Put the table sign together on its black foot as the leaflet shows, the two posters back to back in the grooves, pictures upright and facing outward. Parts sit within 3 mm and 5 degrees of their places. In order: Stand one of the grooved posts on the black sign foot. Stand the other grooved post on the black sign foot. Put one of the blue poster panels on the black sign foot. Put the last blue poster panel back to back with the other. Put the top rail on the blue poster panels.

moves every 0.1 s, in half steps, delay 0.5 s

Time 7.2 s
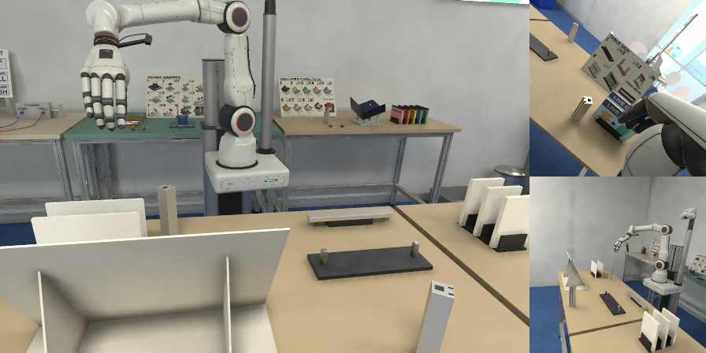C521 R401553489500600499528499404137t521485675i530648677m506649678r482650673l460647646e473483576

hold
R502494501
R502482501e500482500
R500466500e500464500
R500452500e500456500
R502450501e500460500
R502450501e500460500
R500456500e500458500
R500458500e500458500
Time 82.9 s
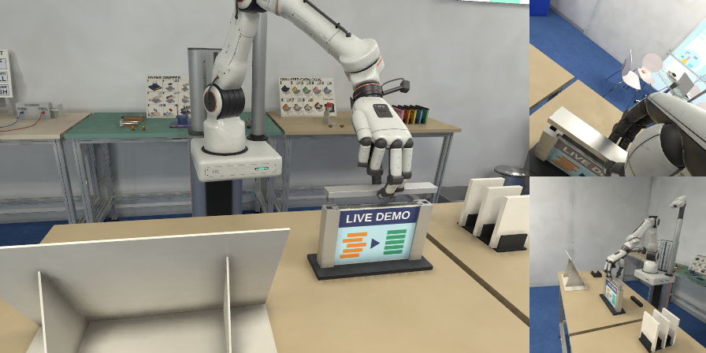C521 R570574427501600500519500402026t521544676i533591678m508591678r486560580l469559572e491469527

R498506503
R498506503
R496506502500500500500
R496506502
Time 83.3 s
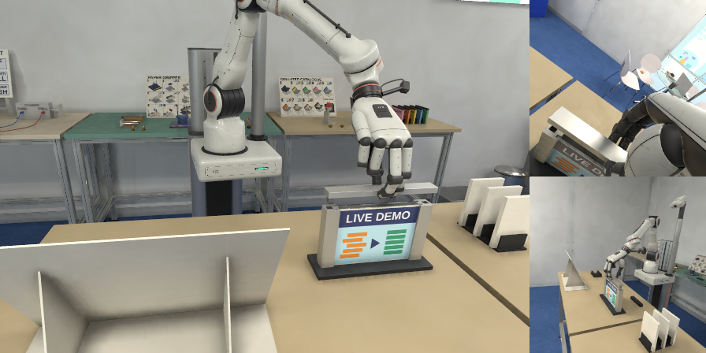C521 R570574427501600499518499402026t521544676i533591678m508591678r486560580l469559572e491469527

R497506501
R497508501t503537486m499481492r499502499
R496508502
R496508502
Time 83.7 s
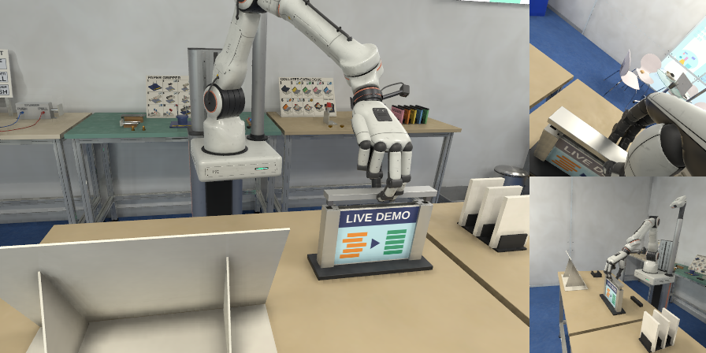C521 R570576427501600499518499402026t521544676i533591678m508591678r486560580l469559572e492469526

R497506501
R497506501
R496506502500500500500
R496506502
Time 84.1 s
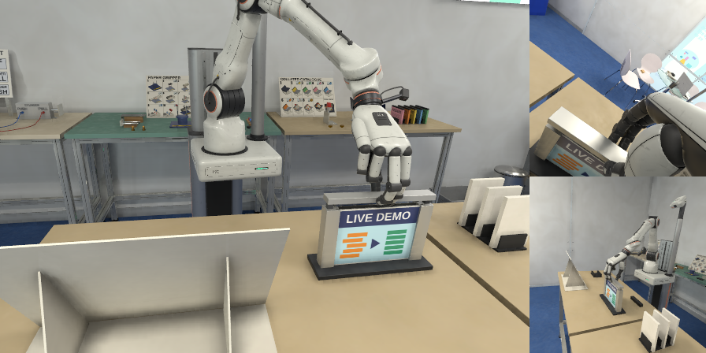C521 R570579427500600499518499402026t521544676i533591678m508590678r486561579l469559572e493469526

R497506501
R497506501
R497496501
hold
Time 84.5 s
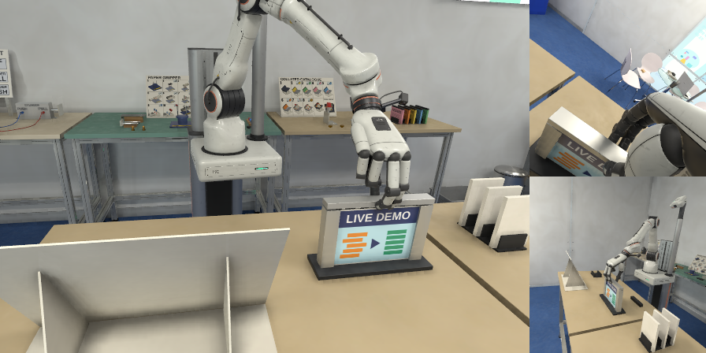C521 R570581427500600499518499402026t521544676i533591678m508590678r485561579l469559572e493470525

hold
hold
hold
hold
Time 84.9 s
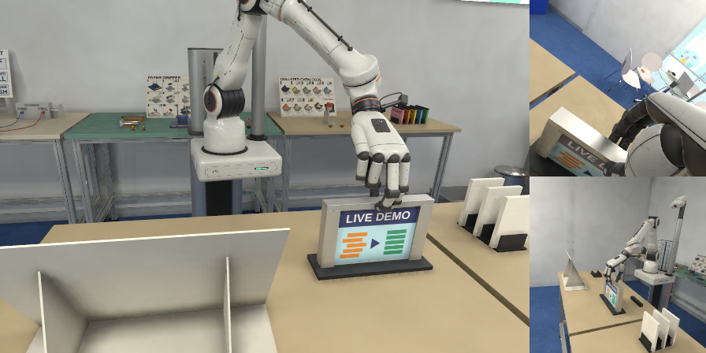C521 R570582427500600499518499402026t521544676i533590678m508590678r485561579l469559572e494470524

Rt504536487i498481494m500482492
Rt502518495i499491497m500491496
Rt500499500i499500500m499500500l500500501
R497494501i500501500m499501500l500500501
R497490501t500499500i500502500m500502500l501500500
R496476502t500499500i500502500m500502500l501500500
R495458504t500498500i500503500m500503500
R491440511t500491500i500508500m500508500r500500504l500500503
R480434521t500486500i500513500m501513500r501497508l501497507
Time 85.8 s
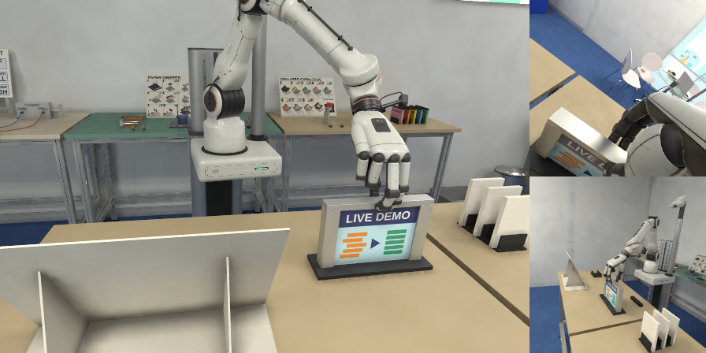C521 R570582427500600499518499402029t521542677i533591678m508591678r485561579l469559572e494470524

R465438540t501483500i500517500m501517500r501495507l501498505
R453448556t501483500i500518500m501517500r500497507l501498507
R452462557i500511500r499501505l501499506
R458476552r500501505l501498504
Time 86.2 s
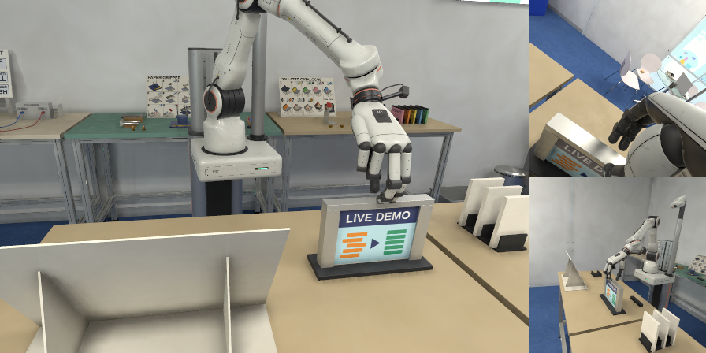C521 R569575427500600499518499402034t521540677i533594678m508595678r485561579l469559572e492469526

R466486541m500501500r500500503l501500502
R475488530r500499502l501500501
R486494515r500499502
Rl500500501
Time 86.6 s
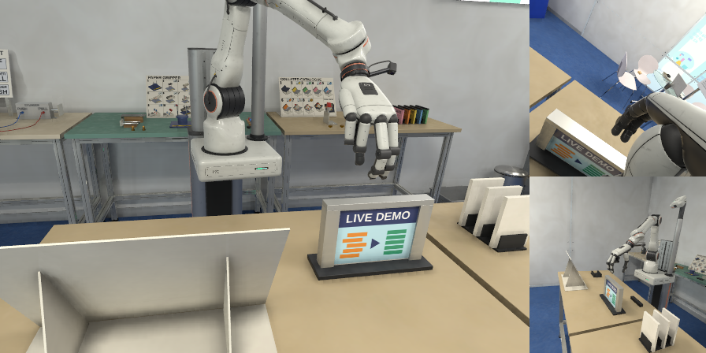C521 R562563436501600498518498402074t521519677i533615678m509615678r486557589l469556581e483464536

hold
hold
hold
hold
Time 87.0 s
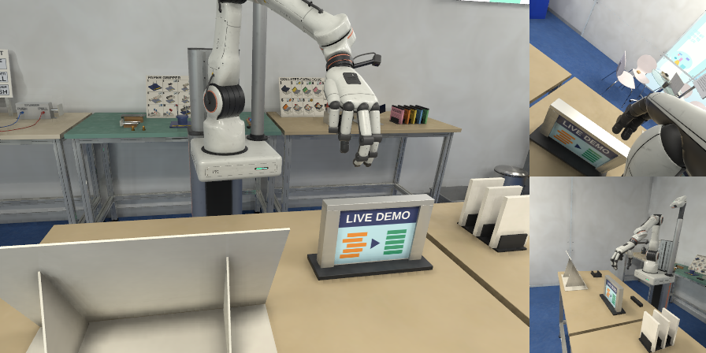C521 R555560444501600498518498402081t521516677i533617678m509617678r486558593l470556584e474462545

hold
hold
hold
hold
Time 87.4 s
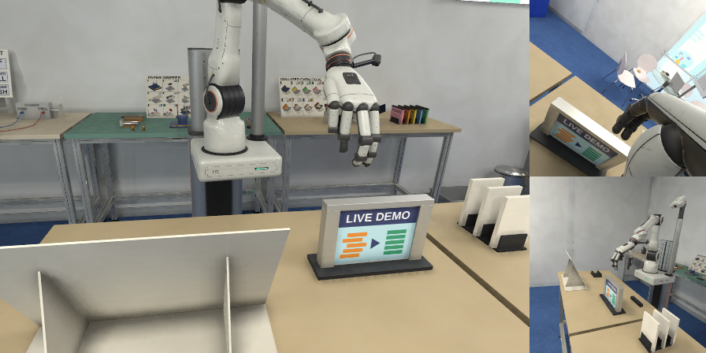C521 R555560444500600499518499402081t522516677i533617678m509617678r486557594l470556585e474462545

hold
R497498501
hold
hold
